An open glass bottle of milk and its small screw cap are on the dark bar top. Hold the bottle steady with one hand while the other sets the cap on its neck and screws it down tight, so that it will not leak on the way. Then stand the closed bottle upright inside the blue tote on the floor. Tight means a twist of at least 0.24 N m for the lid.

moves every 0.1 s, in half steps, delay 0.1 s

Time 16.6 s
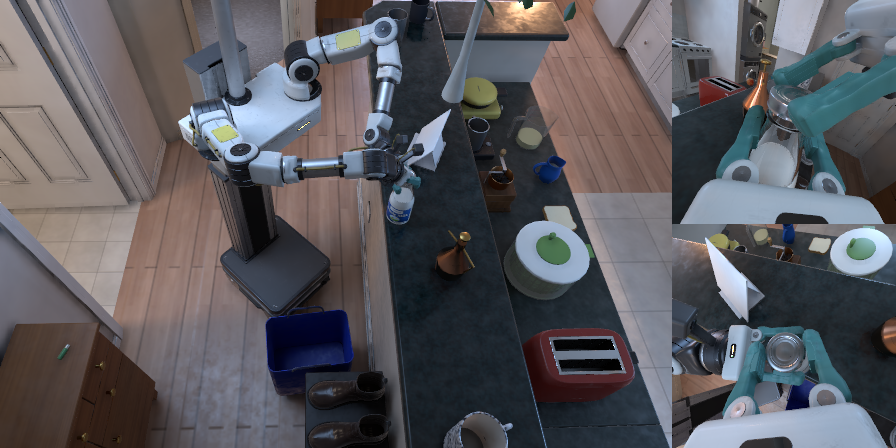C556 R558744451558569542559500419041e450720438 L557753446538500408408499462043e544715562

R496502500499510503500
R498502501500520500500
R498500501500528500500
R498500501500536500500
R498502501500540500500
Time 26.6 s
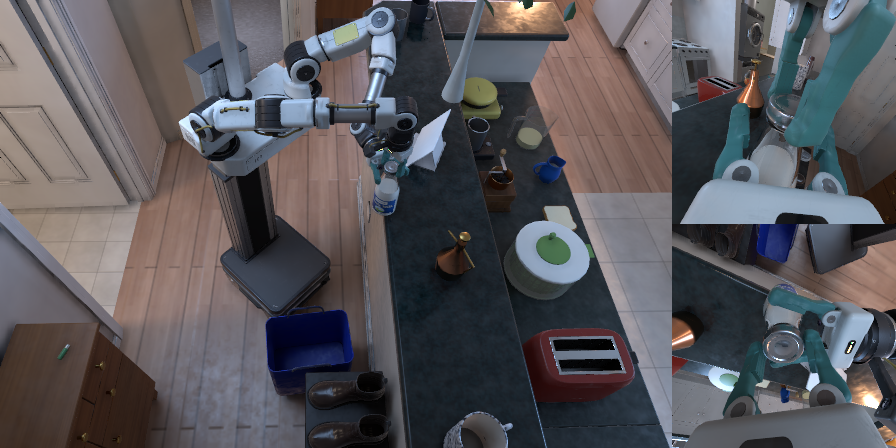C556 R546745457499600501436499576041e467703464 L547750453537499407407500463072e542710567

L494498506
L490496515
L485494527503500501500
R492490502 L479492541
R488486500 L473482550505502502500
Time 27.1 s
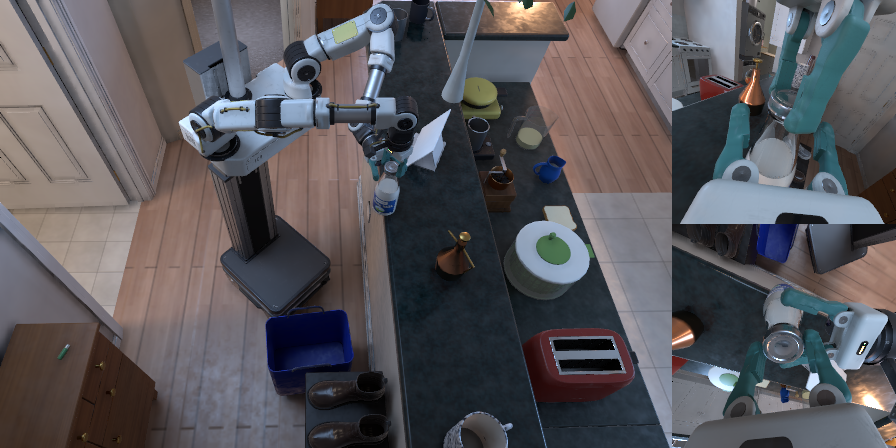C556 R546745457499600501435499576041e467703464 L545750457538501407407500462072e541708569

R481484495499502498500 L468472550511506503500
R464482485e475474491 L463464541518508504500e442434548
R445480476500504500500 L458458528526510506500e425426542
R424482462500506500500 L454454516531512506500e410422532
R407484453500506500500 L449452508532514508500
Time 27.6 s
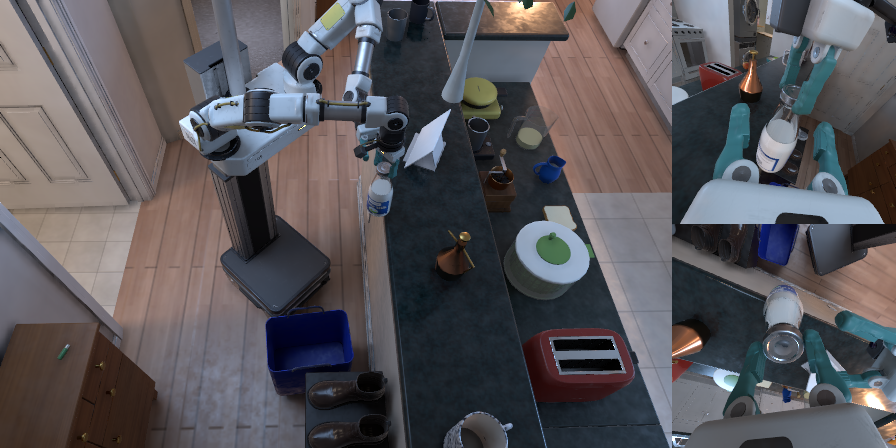C556 R539743453500600501437500578041e461697462 L538742467532517407405502468072e527694581

R397494447501506502500 L444456502533514509500
R395502447499506503500 L440458499533516509500
R397510447499508503500 L441462496532516508500
R398514449501508502500e422476491 L442464495530516509500
R398518449501506502500e420490483 L450472496527514508500
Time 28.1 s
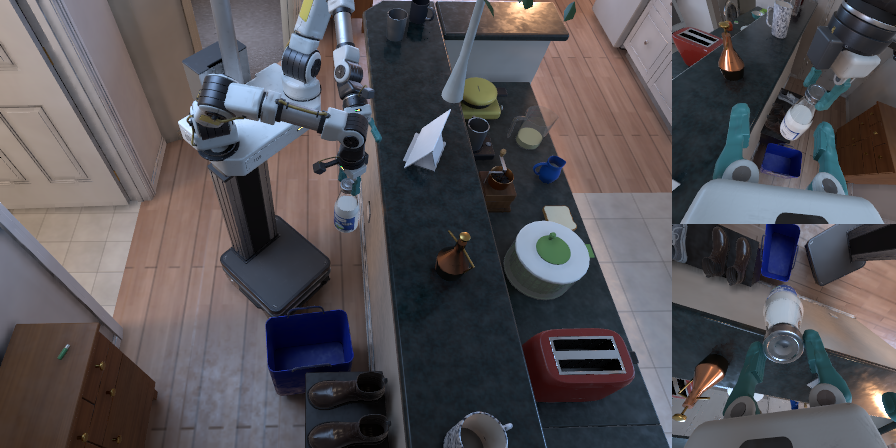C556 R513745439500600500442500582041e439685459 L524732467518545413402502481072e502678583

R400522448498506501500e425496485 L459480496521510504500
R403526449500508500500e432494497 L471486498514506504500
R404526451501508502500 L484490500506504503500
R412526457501506502500 L493494504
R423524465498504501500
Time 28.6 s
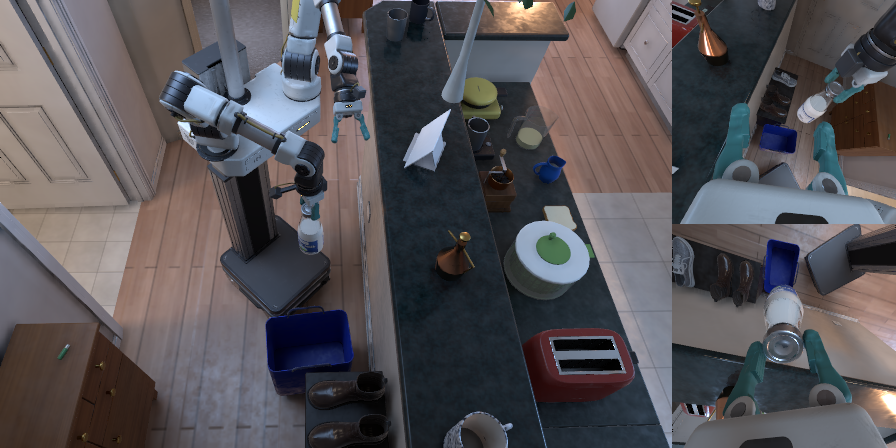C556 R488753425500600501447499585041e419682457 L517729466511557419401500487072e490674580

R442518475498504501500
R461508483
R479500491
hold
R497494504
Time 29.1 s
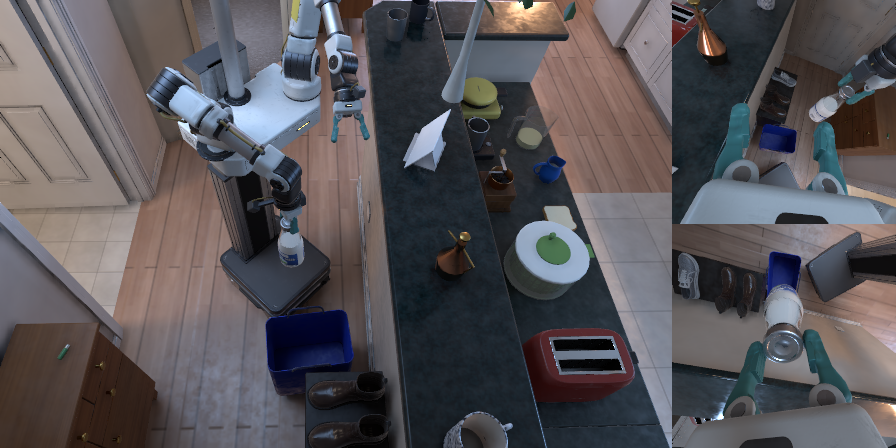C556 R476758419500600500449500586041e412681458 L517729466511557419401500487072e490674580

hold
hold
hold
hold
R500492504 L498498505
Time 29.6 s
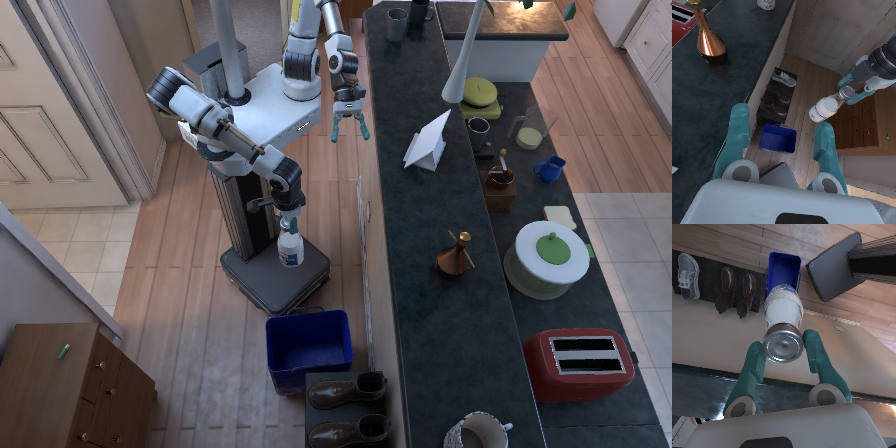C556 R476758419500600500449500586041e412681459 L517729466511557419401500487072e490674580

hold
hold
R500492504
hold
hold
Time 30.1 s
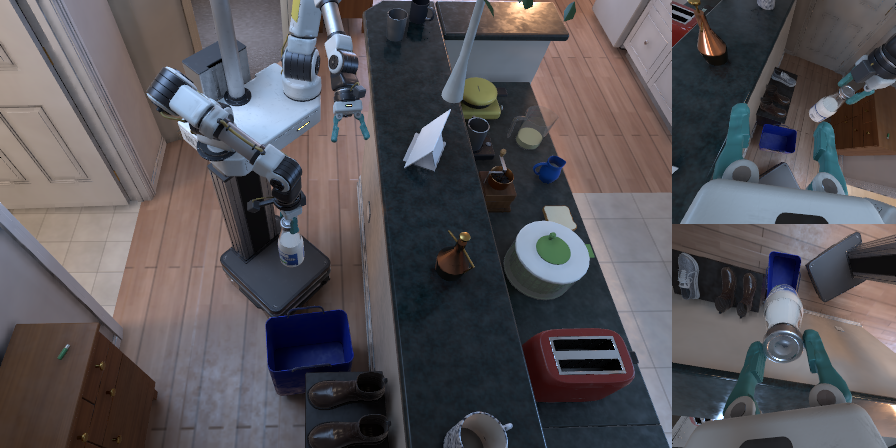C556 R477758420500600500449500586041e412681459 L517729466511557419401500487072e490674580

R499496503 L498500505
R499502503e500510500 L498506505e505510502
R497508504e500518500 L500514504e505518502
R498514505e499524503 L499522503e502526499
R500522504e501530502 L500528504e501530497
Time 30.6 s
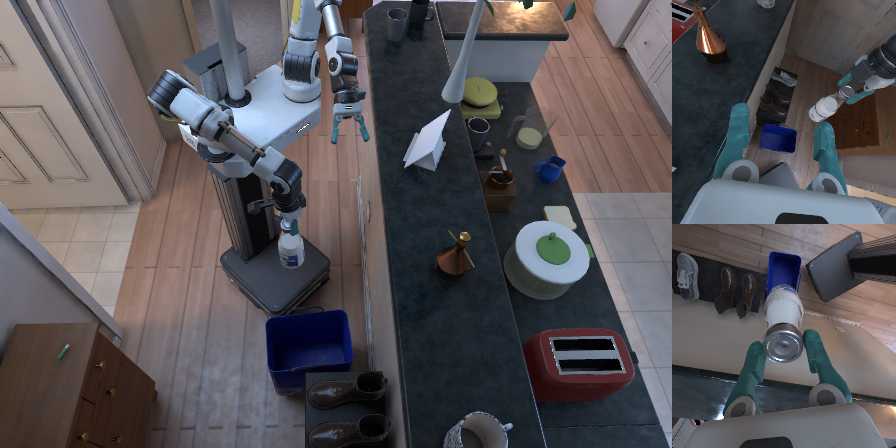C556 R477760419500600500449500586041e412683458 L517731466510557419401500487072e491676581

R500530504e500536500 L498534505e500536500
R499534503e500540500 L500538504e502540499
R499540503e500544500 L499544503e503542498
R499546503e501546497 L497552504e504544495
R497542504e501544497 L497550504e503544498
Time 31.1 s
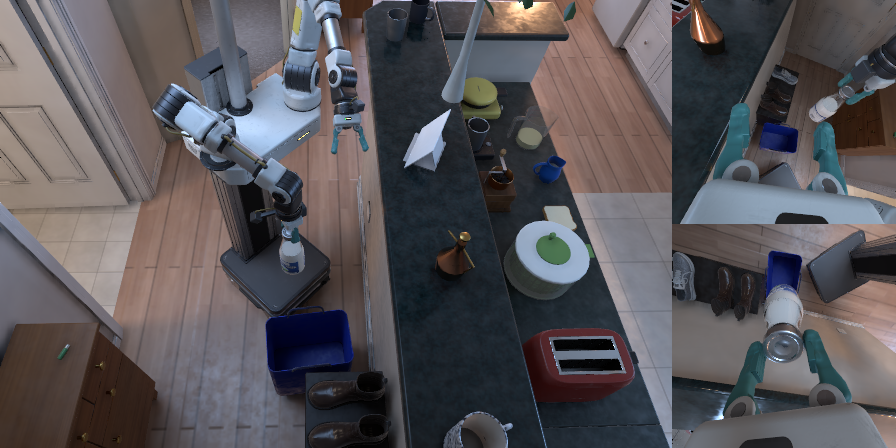C556 R477771420500600500449500586041e412693458 L517742466511557419401500487072e491685580

R497536504e500542500 L497542504e502542499
R497534504e501542502 L498538505e500542500
R500534504e501542502 L500538504e500542500
R500534504e501542502 L500540504e501542497
R499536503e500542500 L499542503e501542497
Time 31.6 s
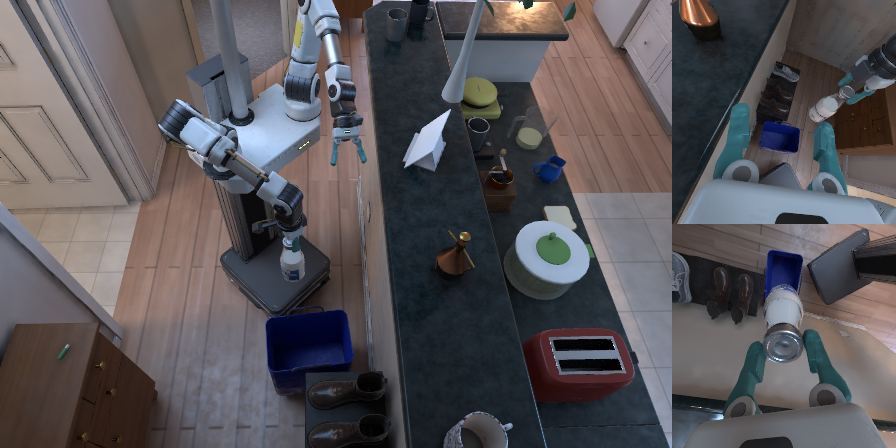C556 R477783420500600500449500586041e412704458 L517754467511557419401500487072e491697580

R499538503e500544500 L497544504e502542499
R499534503e501542502 L497540504e500542500
R499534503e501542502 L500540504e500542500
R497534504e501542502 L500540504e502542499
R500534504e500542500 L497538504e502542499
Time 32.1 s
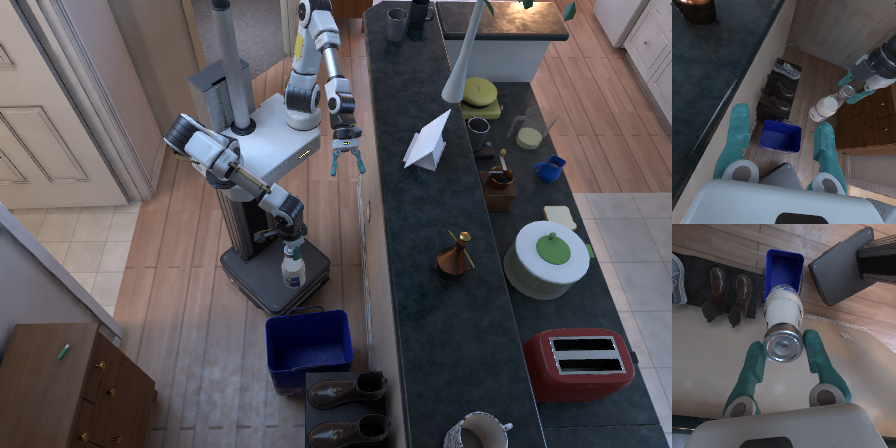C556 R477795420500600500449500586041e412716458 L517765467511557419401500487072e491708580

R499534503e500542500 L497538504e500542500
R499536503e500542500 L499542503e501542497
R497536504e501542502 L499542503e501542497
R499534503e501542502 L500540504e500542500
R499534503e501542502 L500538504e500542500
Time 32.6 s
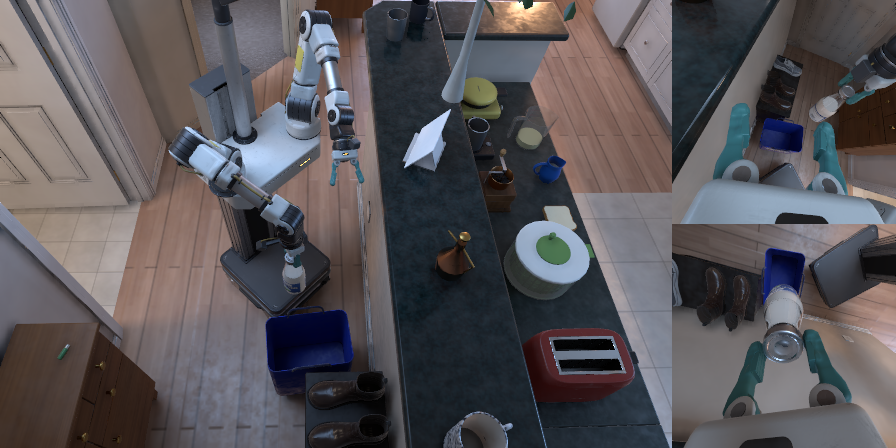C556 R477806420500600500449500586041e412727458 L517777466511557419401500487072e491719580

R499534503e501542502 L497538504e500542500
R499536503e500542500 L497540504e502542499
R499536503e500542500 L499542503e502542499
R500534504e501542502 L499540503e499542498
R500536504e501542502 L500542504e499542498
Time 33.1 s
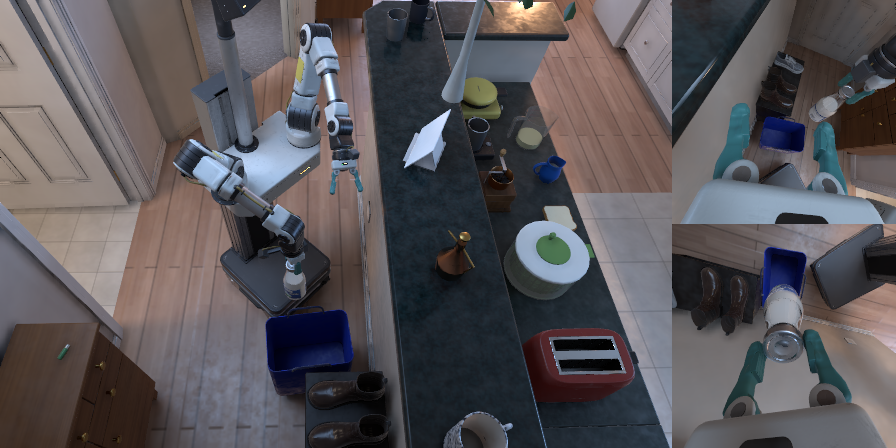C556 R477817420500600500449500586041e412738458 L517788466511557419401500487072e491730580

R499534503e500542500 L498540505e500542500
R499532503e500542500 L497538504e502542499
R499534503e501540502 L499538503e502542499
R497538504e501542502 L499542503e501542497
R499534503e501542502 L499540503e499542498
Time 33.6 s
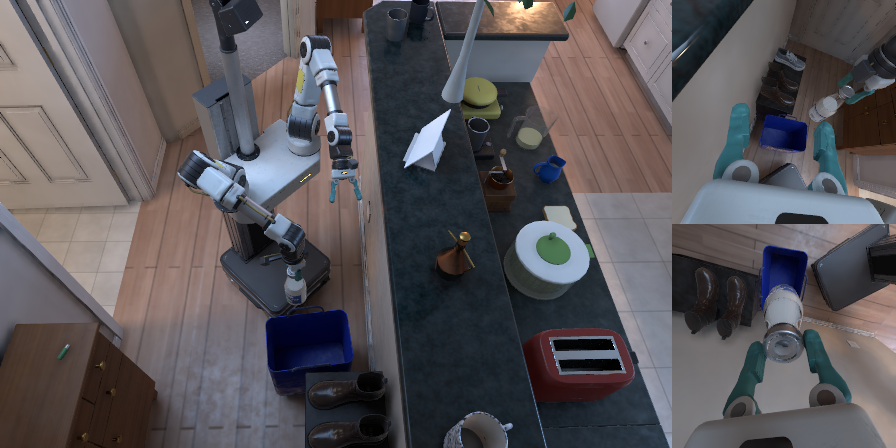C556 R477828420500600500449500586041e413749458 L517799467511557419401500487072e491741580

R499532503e500542500 L499540503e500542500
R499534503e500542500 L497538504e500542500
R499536503e500542500 L497540504e502542499
R499534503e501542502 L500540504e500542500
R499536503e501542502 L499542503e502542499
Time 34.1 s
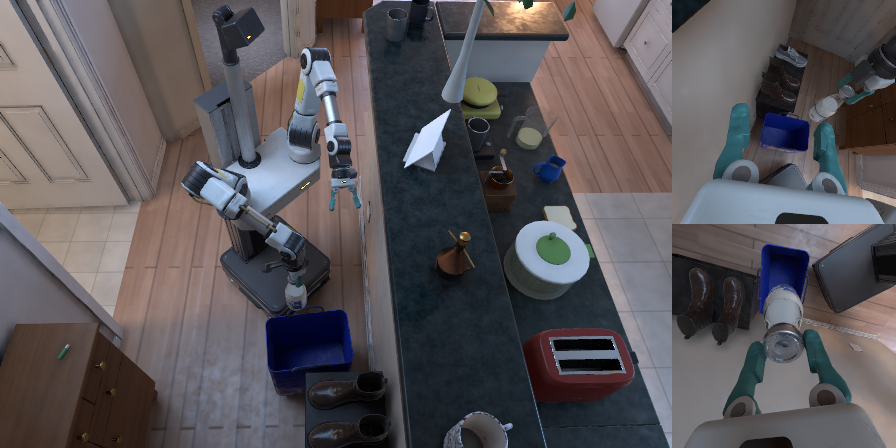C556 R477839420500600500449500586041e412760458 L517810467511557419401500487072e491752580

R499534503e501542502 L499540503e502542499
R499536503e500542500 L497540504e500544500
R499534503e501542502 L500538504e500542500
R499534503e501542502 L499540503e499542498
R499530503e499542503 L499538503e499542498
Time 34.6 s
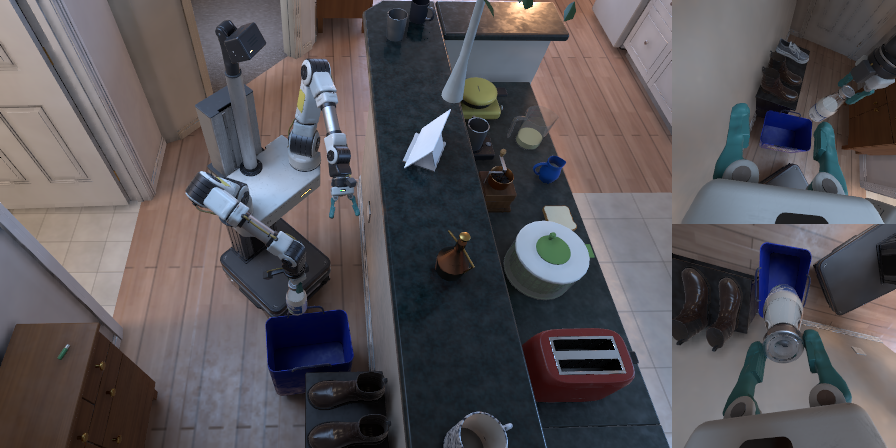C556 R477850420500600500449500586041e412771458 L517821467511557419401500487072e491764580

R499526503e500540504 L499532503e497542502
R499518503e500532504 L497524504e497536502
R499512503e499522503 L497516504e498524501
R499504503e501514497 L499510503e502512499
R499500503e501506497
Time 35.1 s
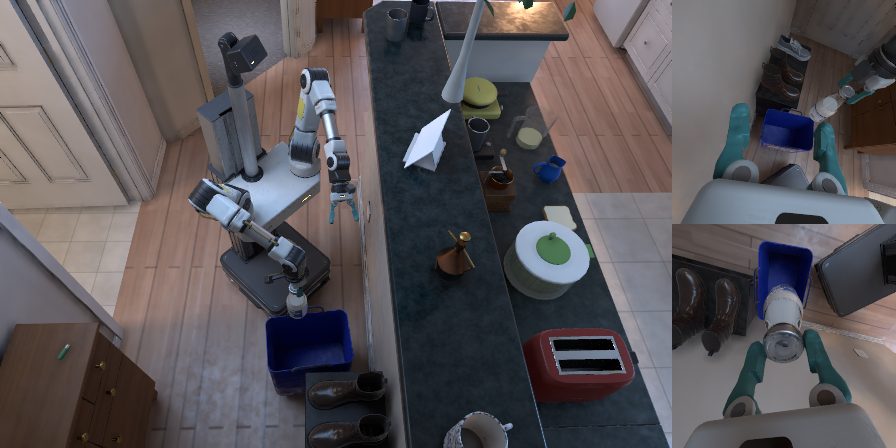C556 R477857420500600500449500586041e412781458 L517828467511557419401500487072e490773581

Re502502499
hold
hold
hold
R499498503 L499504503
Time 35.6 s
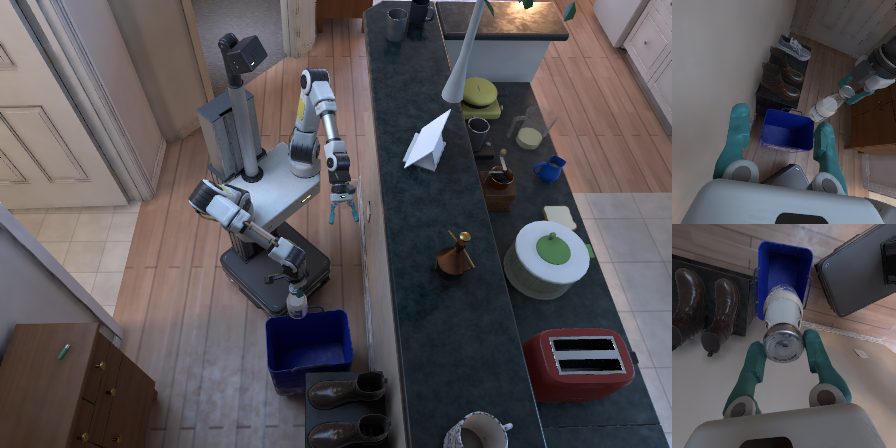C556 R477858420500600500449500586041e412781458 L517828467511557419401500487072e491774581

R499506503e501512502 L499512503e499512498
R499516503e502524503 L499522503e499526498
R499526503e502534503 L499532503e498536501
R499534503e500540500 L499538503e502540499
R499542503e501544497 L500548504e503544498
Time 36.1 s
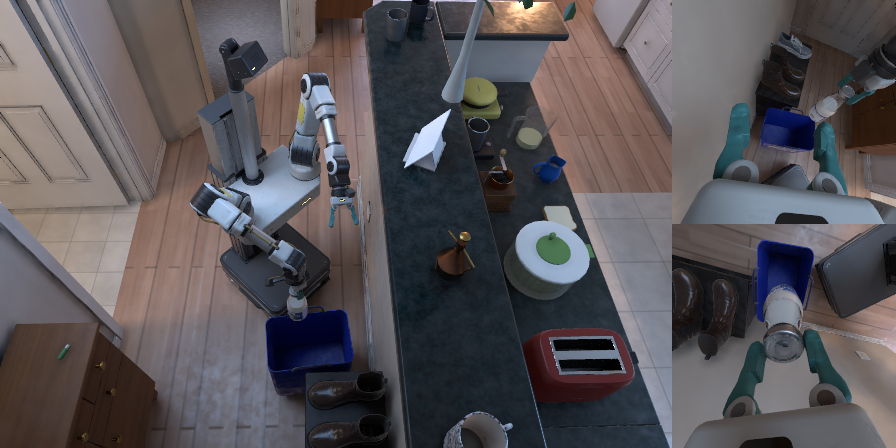C556 R477864420500600500449500586041e412786458 L517834467511557419401500487072e491778580

R498548501e501546497 L499552503e505544497
R499542503e502544499 L499548503e503544498
R499540503e500544500 L497546504e502544499
R499536503e500542500 L499542503e502542499
R499534503e501542502 L499538503e500542500
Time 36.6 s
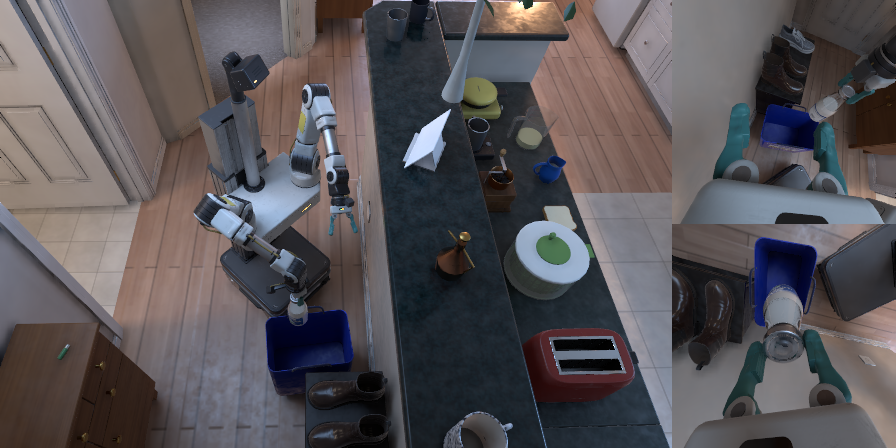C556 R477877420500600500449500586041e412798458 L517847467510557419401500487072e491790580

R501534502e501542502 L499540503e500544500
R501536502e500544500 L499542503e500544500
R498536501e500544500 L499542503e499544498
R498536501e501542502 L499542503e500544500
R499538503e501542502 L499542503e502544499
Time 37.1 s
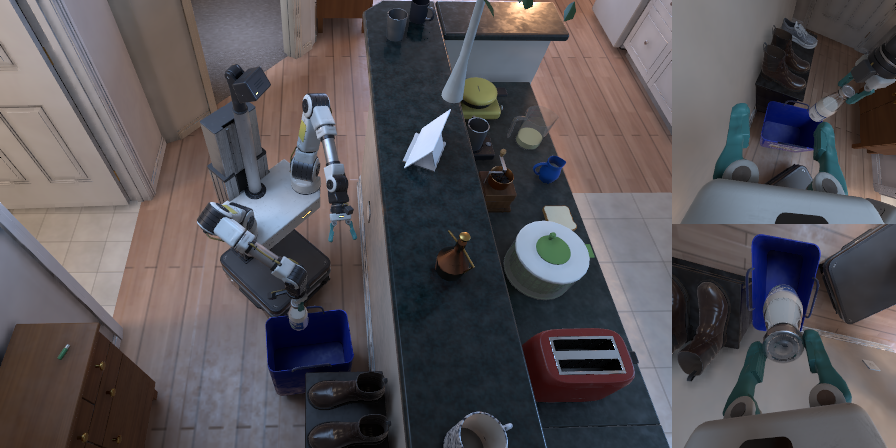C556 R477887420500600500449500586041e412809458 L517858467511557419401500487072e491801580

R499536503e501542502 L499540503e500542500
R499536503e500542500 L499540503e500542500
R499532503e501542502 L499538503e500542500
R499532503e501542502 L499538503e500542500
R501536502e500542500 L499542503e502542499
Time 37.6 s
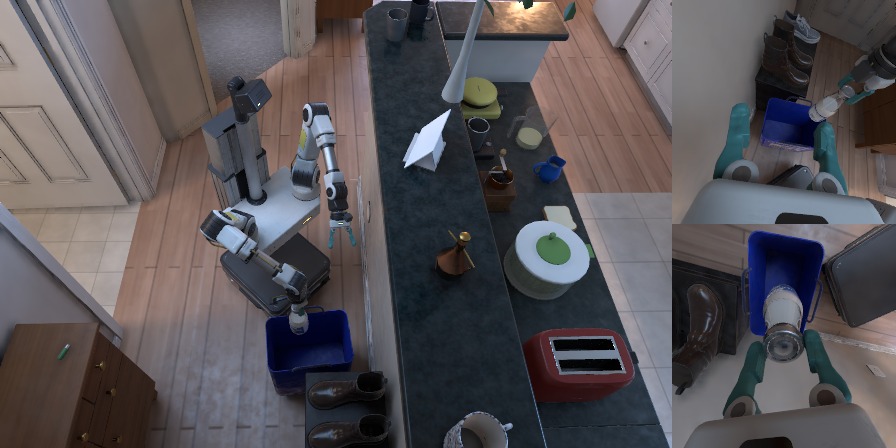C556 R477899420500600500449500586041e412820458 L517870467511557419401500487072e491812580

R501536502e500542500 L499542503e502542499
R499534503e501542502 L499540503e499542498
R498534501e499542503 L499540503e499542498
R498536501e501542502 L499540503e502542499
R501534502e501542502 L499540503e502542499
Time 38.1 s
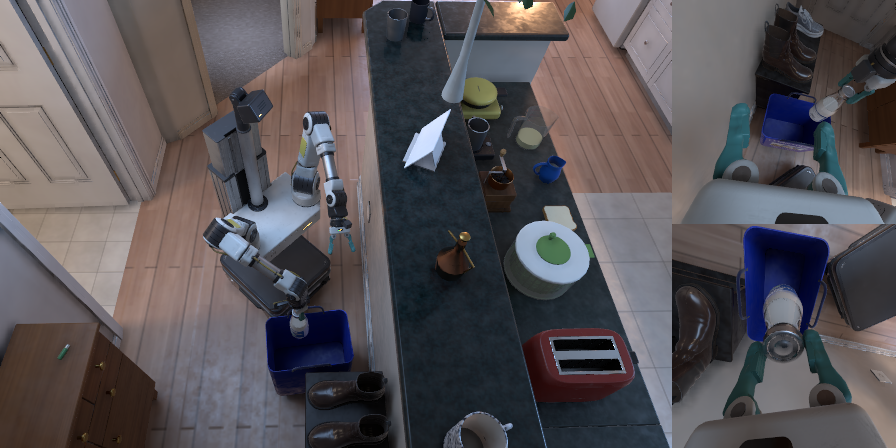C556 R477910420500600500449500586041e412832458 L517881467511557419401500487072e491824580

R499528503e500540504 L499534503e498542501
R499520503e499536507 L499524503e494540501
R498510501e499524503 L498514501e496526500
Le499510498
hold
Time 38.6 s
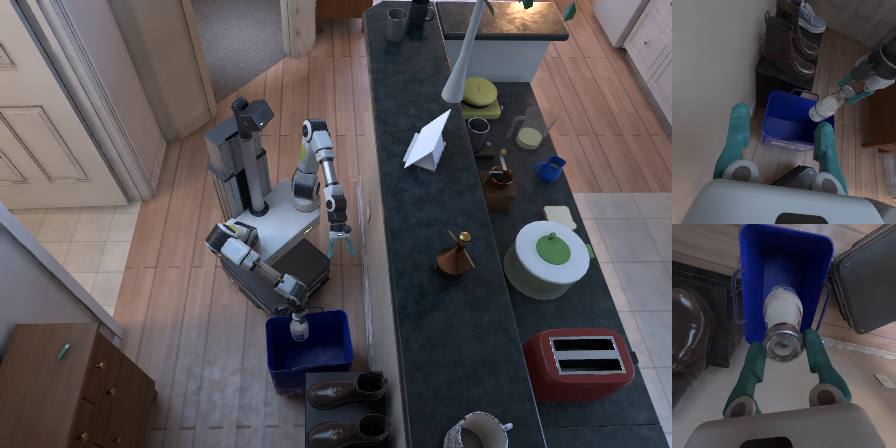C556 R476918420500600500449500586041e412841458 L517888467511557419401500487072e490834581

hold
R502508503
R504524503
R506550503
R509572504
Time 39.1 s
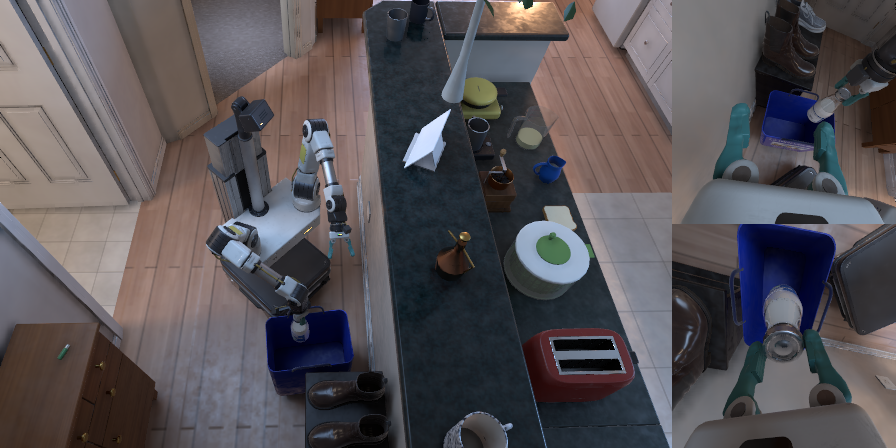C556 R477922420500600500449500586041e413842457 L517888467511557419401500487072e490834580

R512590505
R511596503
R509598504
R505600504
R502600503
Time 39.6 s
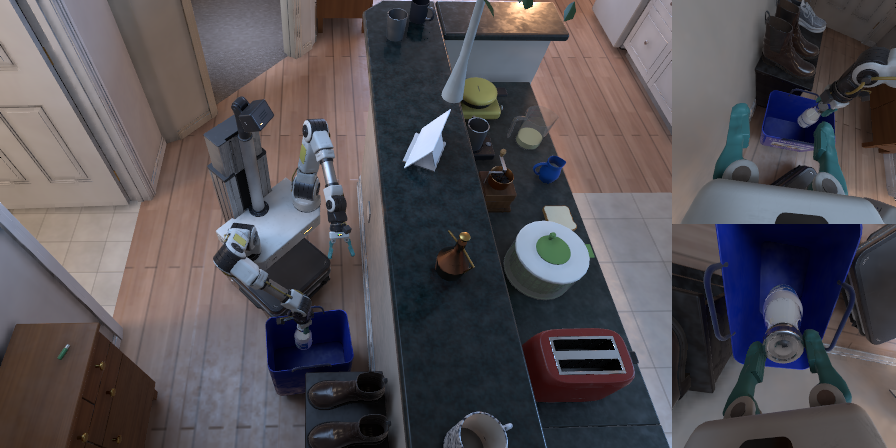C556 R480948420499600501449499586041e419851446 L517888467511557419401500487072e490834580

R501600502
R501602502
R499602503
R498600501
R500600500e531574474
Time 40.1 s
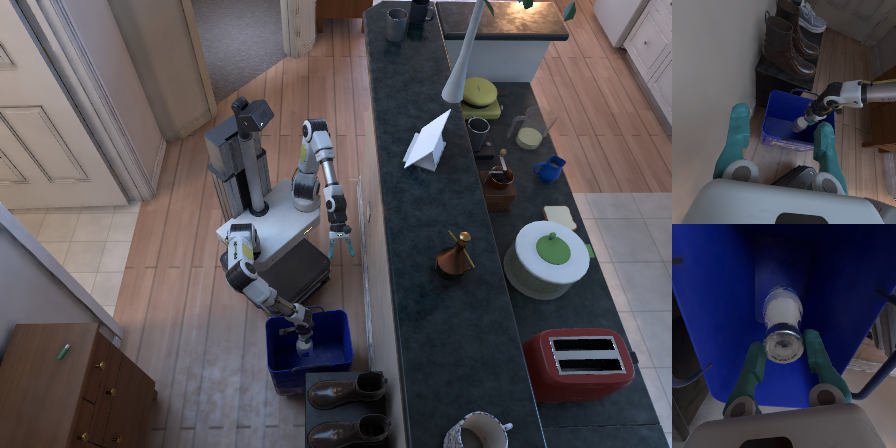C556 R480977420499600501449499586041e428866436 L517888467511557419401500487072e490834581

R500600500
R499600503
R499598503 L499498503
R500598500
R500598500
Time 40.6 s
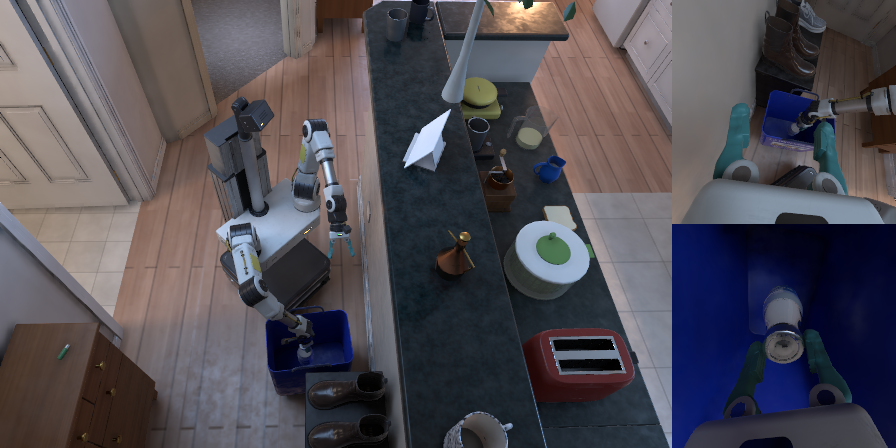C556 R480999421499600501449499586041e436887431 L517888467511557419401500487072e490834581

R500594500
R500582500
R500570500
R500552500
R500540500
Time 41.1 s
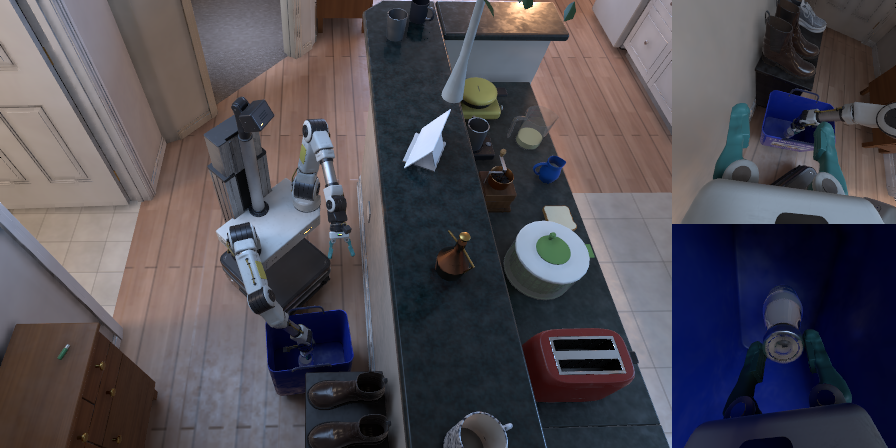C556 R480999421499600501449499586041e441910433 L517888467511557419401500487072e490834581

R502526499
R500518500
R502510499
R500508500
R502502499
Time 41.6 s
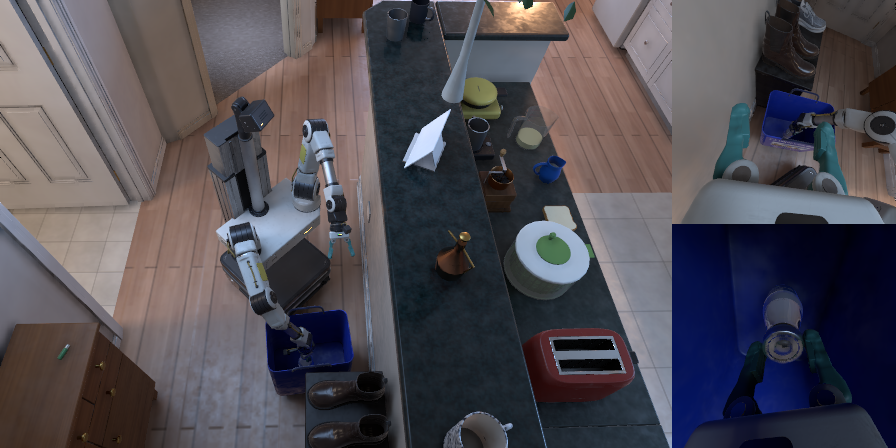C556 R480999421500600500449500586041e442919435 L517888467511557419401500487072e490834581

R500502500
hold
hold
R498506501499502498521
hold
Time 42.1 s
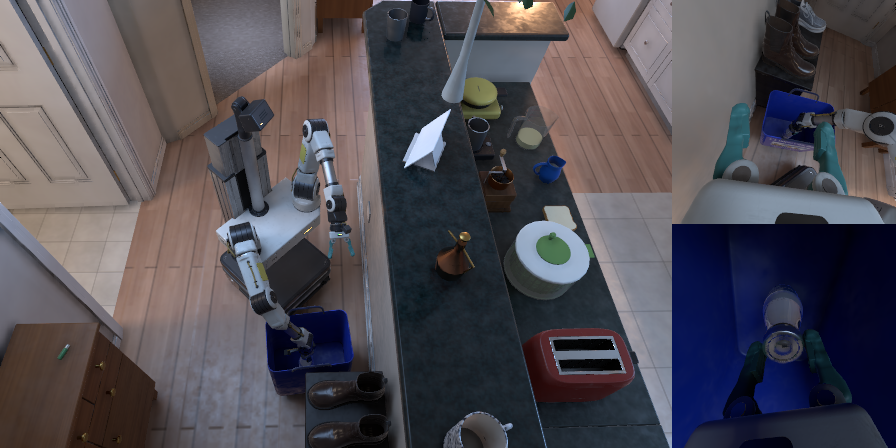C556 R480999420499600500449499586041e442920436 L517888467511557419401500487072e490834581

hold
hold
hold
hold
hold
